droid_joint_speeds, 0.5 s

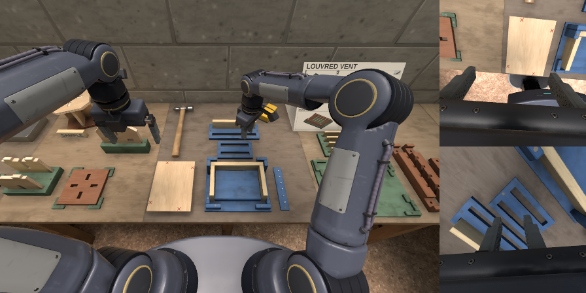R joints -9 45 9 80 -28 65 -21, 540 -107 126, 0 0 -100, -78 63 0, 32. L joints -10 4 1 101 -20 80 15, 381 231 286, 0 0 -100, 0 -100 0, 110. Torso joints 515. Base. Head 0 53. Camera 47 0 700, 60 0 -80, 0 -100 0

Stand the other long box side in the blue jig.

[0.02, 0.41, 0.14, -0.72, -0.09, 0.32, -0.80, 0.71, 0.00, 0.00, 0.00, 0.00, 0.00, 0.00, 0.00, 0.00, 0.000, 0.000, 0.000, 0.000, 0.00, 0.00]
